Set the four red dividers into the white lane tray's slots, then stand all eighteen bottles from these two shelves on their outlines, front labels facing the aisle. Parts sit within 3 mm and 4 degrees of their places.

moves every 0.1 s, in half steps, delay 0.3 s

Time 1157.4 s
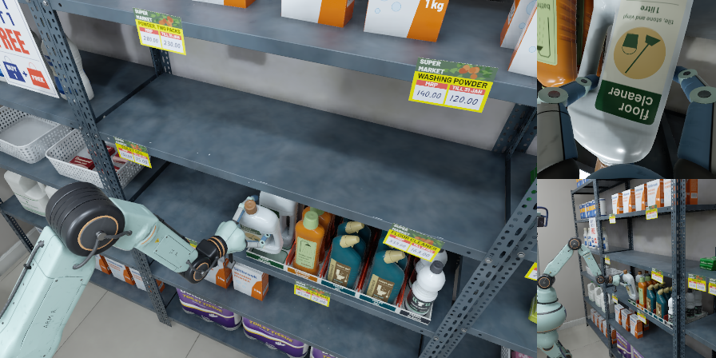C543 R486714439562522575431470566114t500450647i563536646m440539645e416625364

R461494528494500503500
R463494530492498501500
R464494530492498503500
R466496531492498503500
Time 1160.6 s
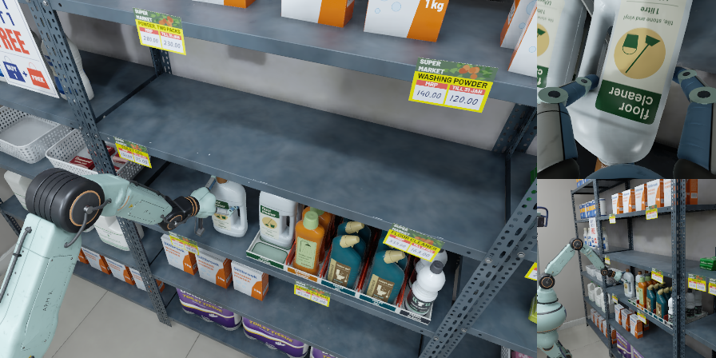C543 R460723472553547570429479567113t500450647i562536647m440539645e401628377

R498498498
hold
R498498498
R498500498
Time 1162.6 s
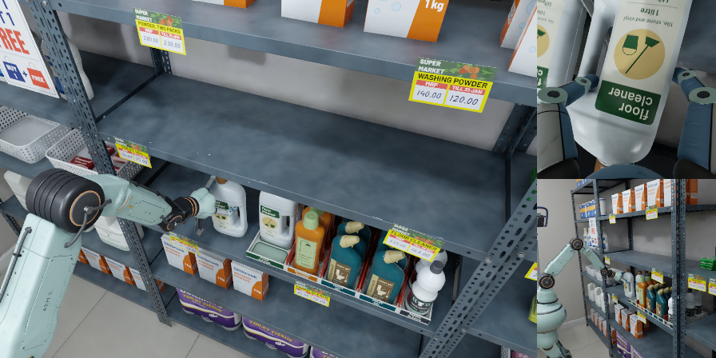C543 R460724471553547570429480567114t500449647i561537647m438539645e402628378

hold
R500502500
Rt500505500m502497501
Ri499497501
R498500498t500504500i500498501m502497501
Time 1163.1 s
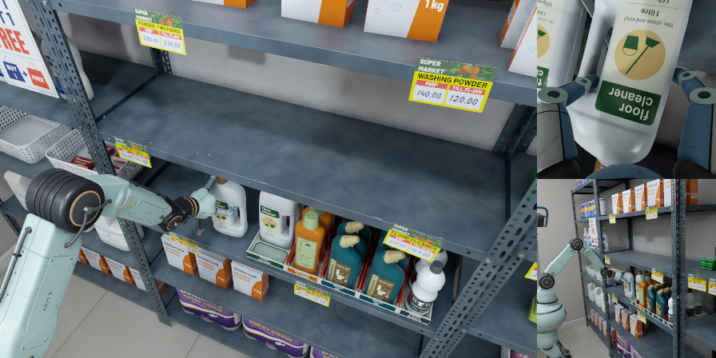C543 R460724471553547570429480567114t500450646i561537646m438539645e402628378

hold
hold
Rt500501500i499500501m501500501
Rt500499500i501500500m498501499
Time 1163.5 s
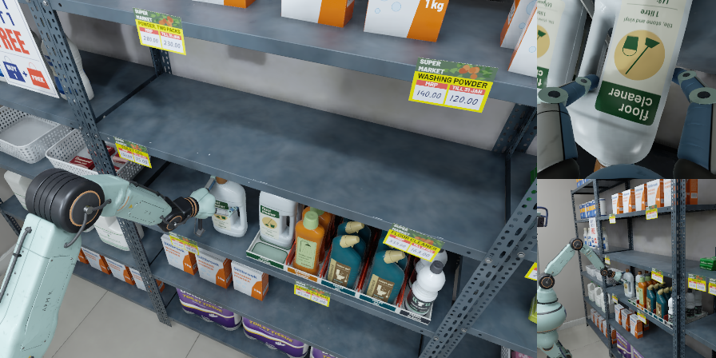C543 R460724471553547570429480568115t500449647i561537647m437539645e402628378

Rt500501500i501501500
Rt500501500i503500499m497501499
Rm497500499
Ri501500500m497500499
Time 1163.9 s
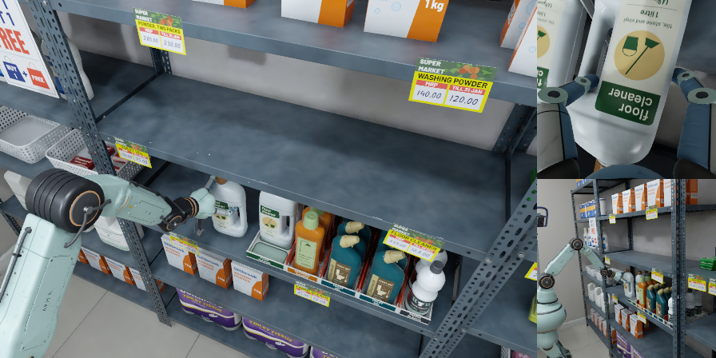C543 R460724471553547570429480567117t500449647i561538647m436541644e402628378

Rm497500499
Rm498501499
Ri500501500m498501499
R502502500m498502499
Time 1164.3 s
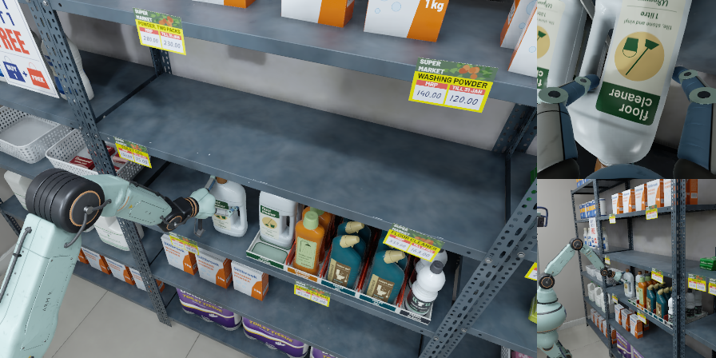C543 R460724471553547570429480568120t500449647i563538647m432542643e402628378

Ri501501500
R500502500m498501499
Rm497500499
Ri501500500
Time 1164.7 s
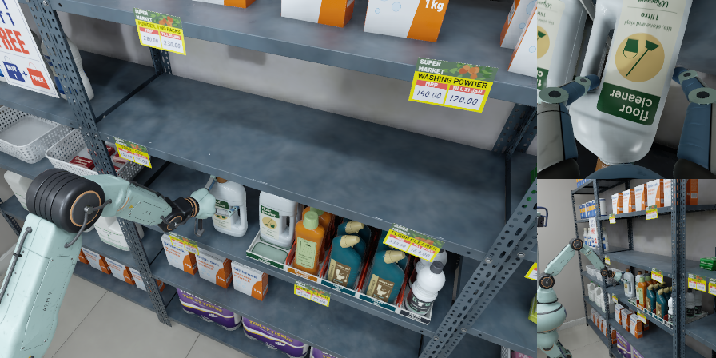C543 R460724471553547570429480568122t500450647i563539647m430544641e402629378

Rt500499500i502499500m498501499
Rm498501499
Ri502499500m497500499
Ri502500500m497500499
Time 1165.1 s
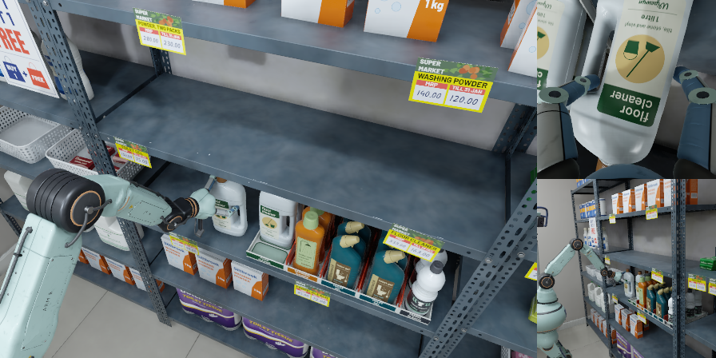C543 R460724471554547570429480568125t500450647i565540647m428545640e402629378

Rt500499500m497500499
Ri501501500
Ri502501500m497500499
hold
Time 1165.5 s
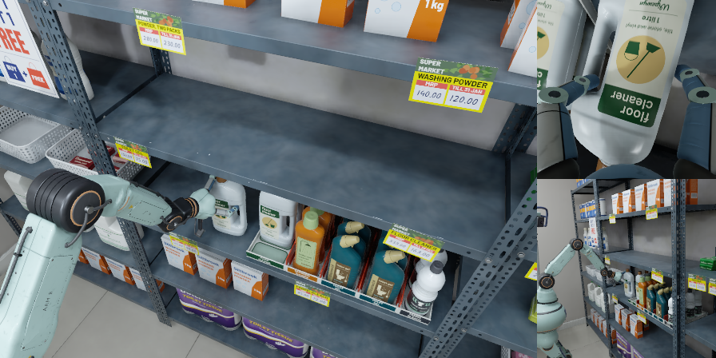C543 R460725472554547570429480568127t500449647i567539647m426546640e402629378

Ri502501499m497500499
Ri502501499
Ri502501499m498500499
Rm498501499
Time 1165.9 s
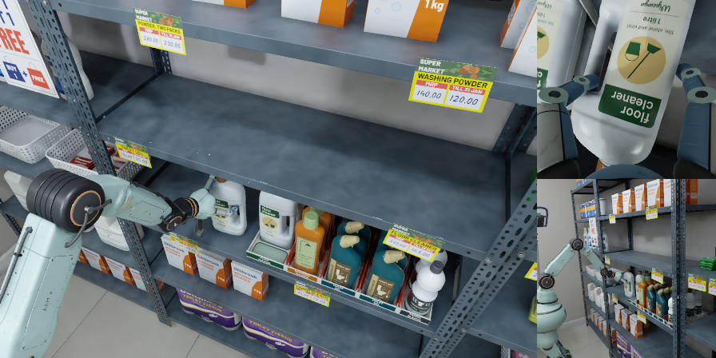C543 R460725471554547570429480568131t500449647i570540646m424547639e402629378

Rm498501499
Rm498500499
Rm497500499
hold
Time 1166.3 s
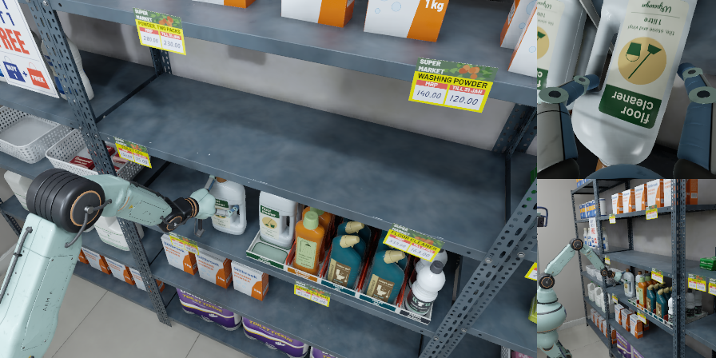C543 R460724471554547570429480568133t500449647i571541646m423548638e402629378

hold
Rm498500499
R500498498502498500500i505503499m493503497
R495498493504494496500m492503496
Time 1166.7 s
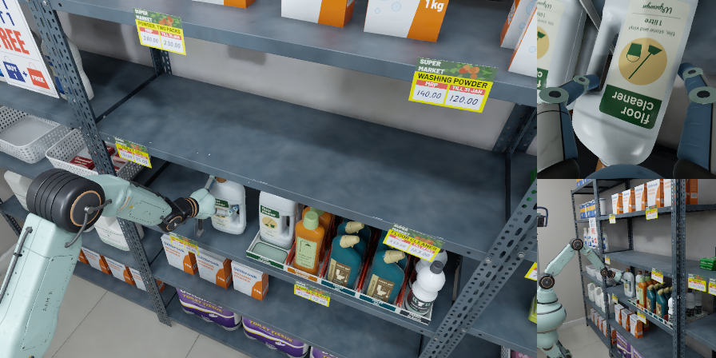C543 R460724471554547570429480568134t500449647i571541645m421549638e402629378

R489500491505492492500m492503496
R487500489507490489500i501500499m494502497
R487500489509490489500m498500499
R487502489509492489500m502498501
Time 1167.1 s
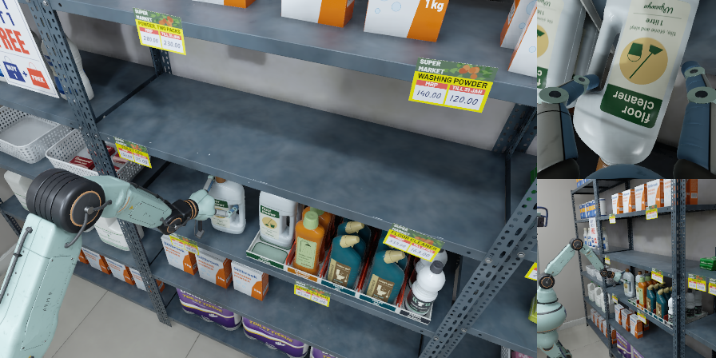C543 R459724471553545572427481565142t500449647i576544644m416552635e402629378

R489504491509492489500m500499500
R491504493507494491500m500499501
R495502493505496492500m500499502
hold
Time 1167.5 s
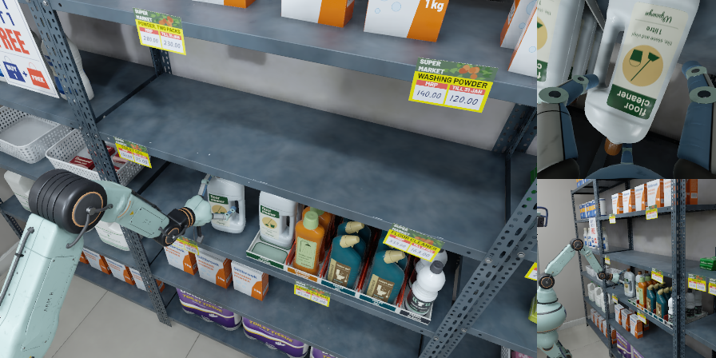C543 R456724468551535578421483559142t500448647i576544644m414551634e402629378

R500500500m501499503
Rm501499502
hold
hold
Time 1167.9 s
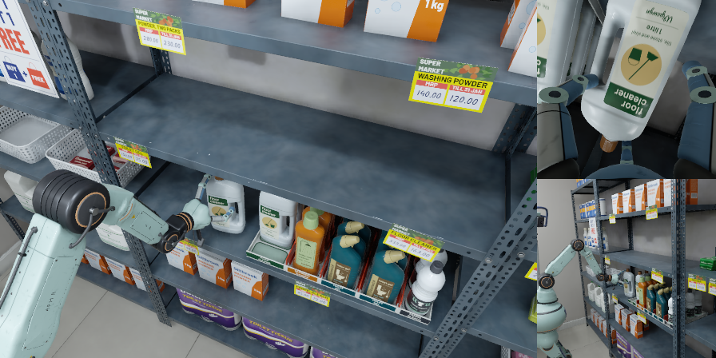C543 R455724467550531581419485556142t500448647i576544644m413551636e403630379

hold
hold
R500502500
hold
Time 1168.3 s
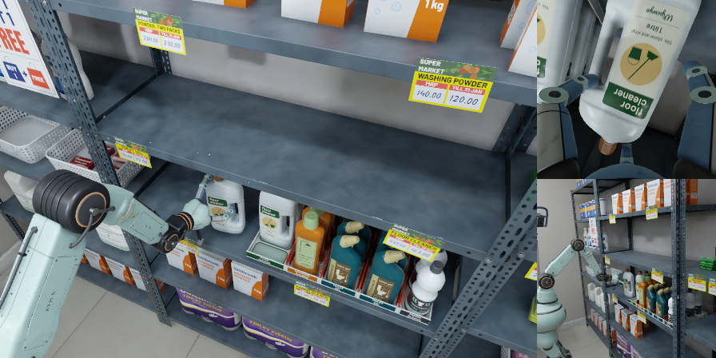C543 R455724468550531581419485556142t500448647i576544644m414550637e403630379

hold
hold
hold
hold
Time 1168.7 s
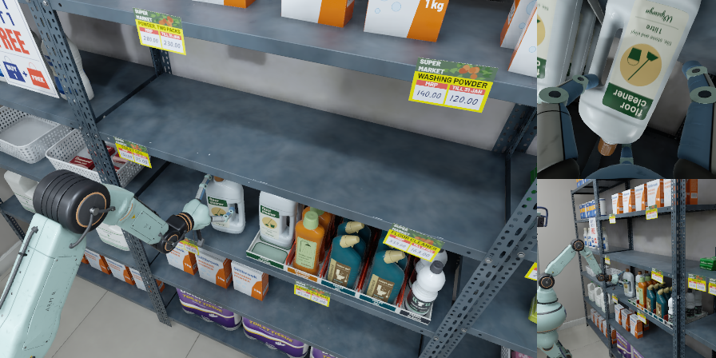C543 R455725468550531581419485556142t500448647i576544644m414550637e403631379

hold
hold
hold
hold
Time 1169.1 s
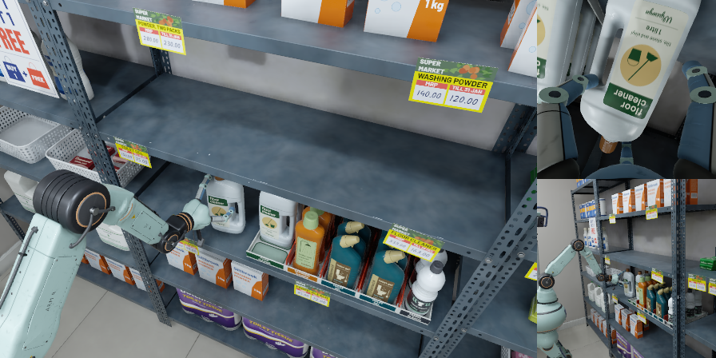C543 R455725468550531581419485556142t500448647i576544644m414550637e403631379

hold
hold
hold
hold
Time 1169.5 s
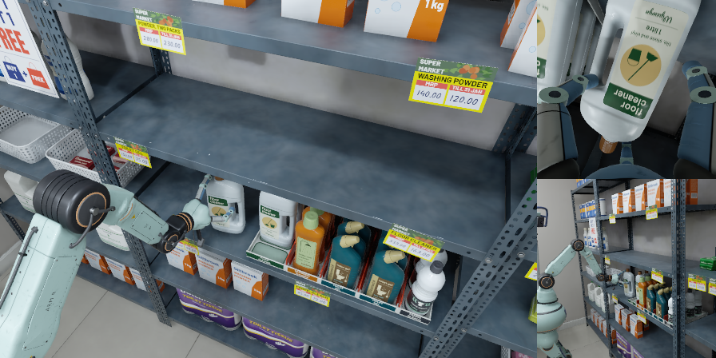C543 R455725468550531581419485556142t500448647i576544644m414550637e403631379

hold
hold
hold
hold
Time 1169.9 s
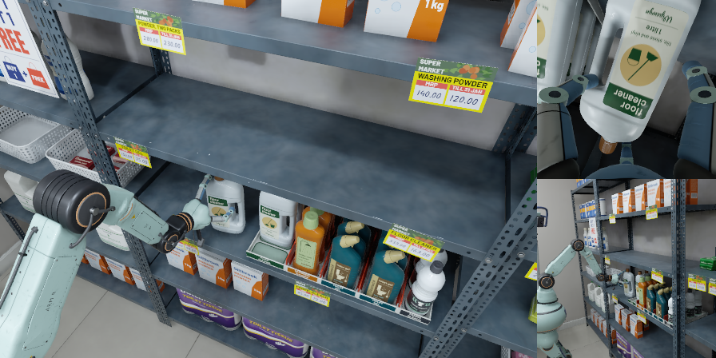C543 R455725468550531581419485556142t500448647i576544644m414550637e403631379

hold
hold
R493502491504496496500
R484504480507492491500
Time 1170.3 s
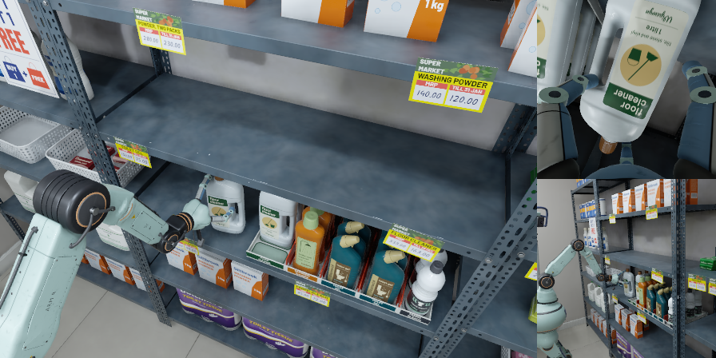C543 R455725468550531581419485556142t500448647i576544644m414550637e403631379

R477506469510490485500
R472508465514488481500
R472510463516486482500
R474512465514486481500
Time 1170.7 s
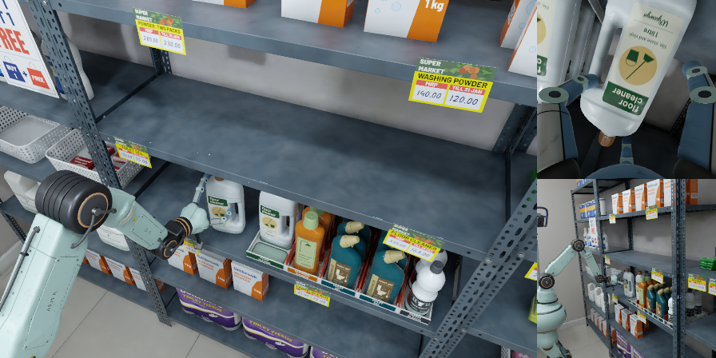C543 R453725465549526584416487553142t500448647i576544644m414550637e404631379

R477512467514486481500
R480512466514486481500
R485510474511488487500
R488508483509492491500
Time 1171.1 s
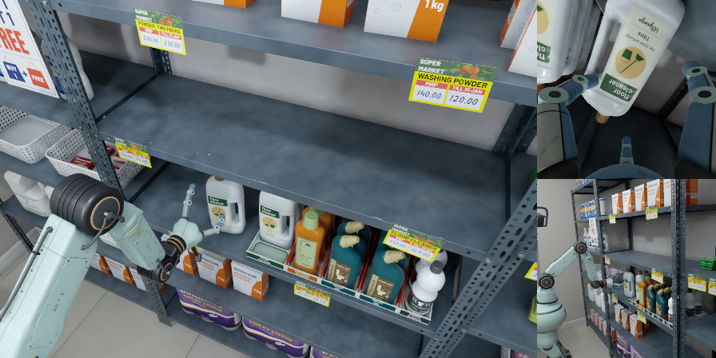C543 R446727457542510590410494543142t500448647i576544644m414550637e408636382

R495502491
hold
hold
hold
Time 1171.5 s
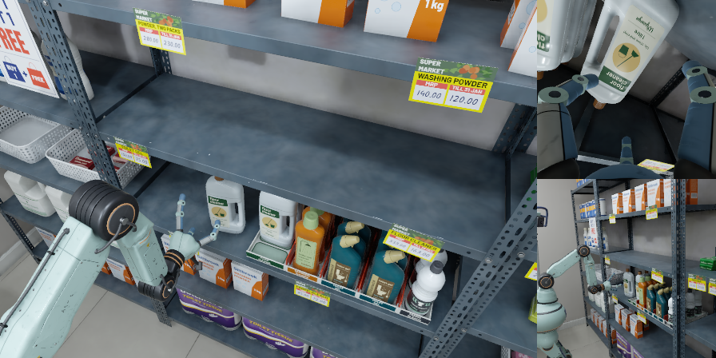C543 R443729452536500593407499536142t500448647i576544644m414550637e413643384

Rt500481500i493497503m505497504
Ri492496503m515491509
Ri493496502m512493507
Ri495497501m509494505
Ri495497500m507496502
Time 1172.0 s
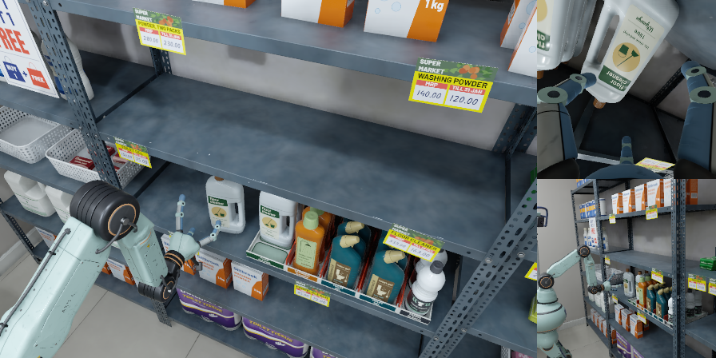C543 R443728452536499593407499536142t500439647i574542645m416549639e413643385

Ri494497500m506496501
Ri495497500m506497501
Rm506496501
Rm506496500
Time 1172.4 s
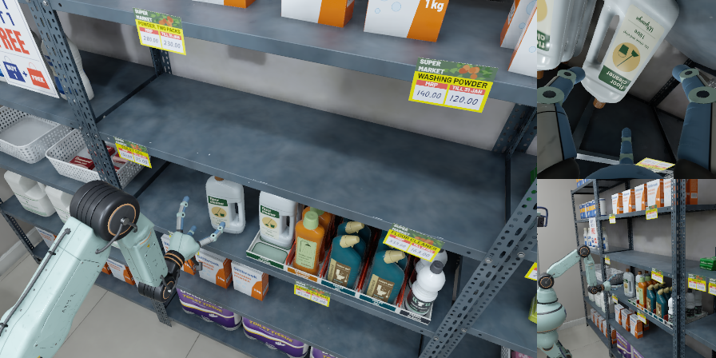C543 R443728452536499593407499536136t500429647i565538647m429541646e413643385

Rm505497500
hold
hold
R508502519
R516504540
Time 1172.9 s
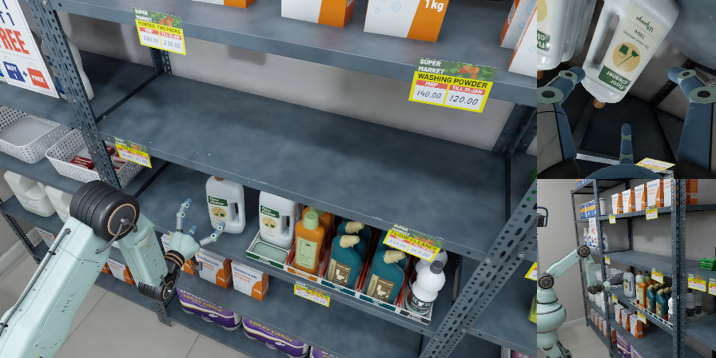C543 R443728452536499593407499536126t500429647i562536647m438535646e413643385

R518504552500498500500
R520504555
R521502551
R517500546
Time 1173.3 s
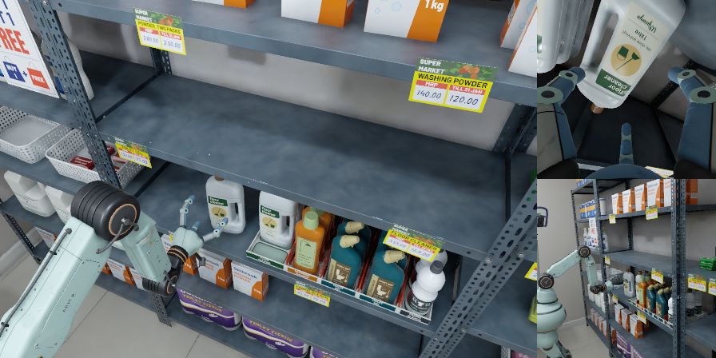C543 R445729458536499593407499536126t500429647i562536647m439535646e413644385

R514500540
R512500536
R513500532
R511500525
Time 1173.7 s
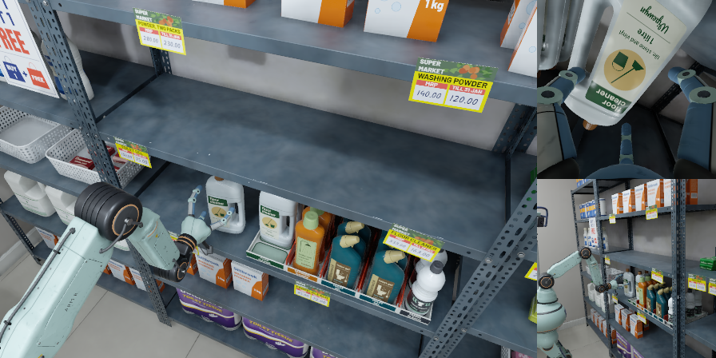C543 R449729469535499594406500535126t500429647i562536647m439535646e413647388

R506500515
Rt500499500
Rt500497499
hold
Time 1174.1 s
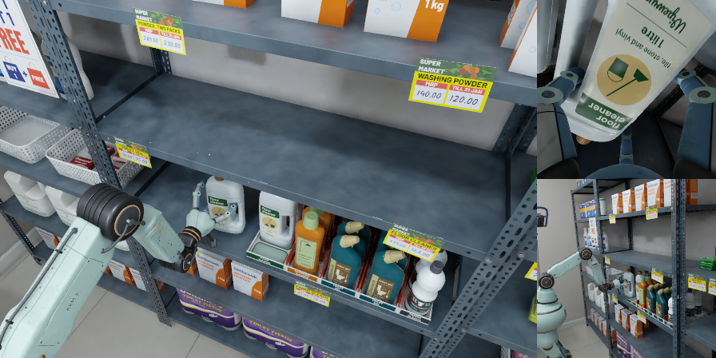C543 R452729475535499594406500535125t500430647i562536647m439535646e413650389

Ri492495500m510495500
Rt500510500i488493501m512493501
Rt500516501i488493500m512493500
Ri490494500m507496500
Ri488492499m510494499
Ri486489499m512491499
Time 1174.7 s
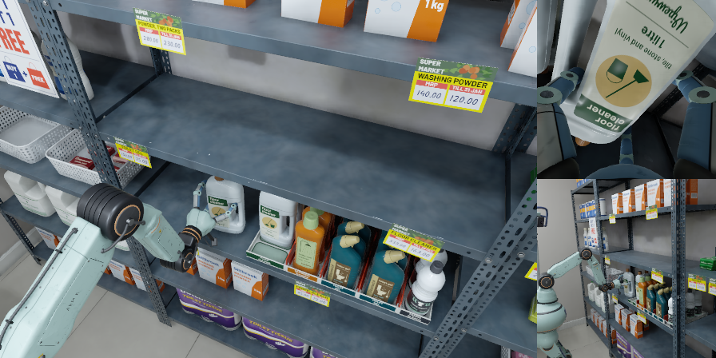C543 R452729475535499594406500535115t500431646i556532647m446531647e413650389

Ri485485499m514488499
Ri485482499m514485499
Ri486481498m512484499
Ri488480498m510484499
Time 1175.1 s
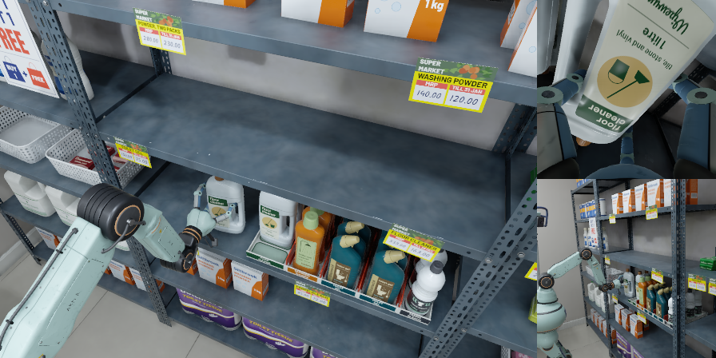C543 R452729475535499594406500535103t500435647i548531646m452530646e413650389

hold
hold
hold
Rt500524500i503503500m496504500
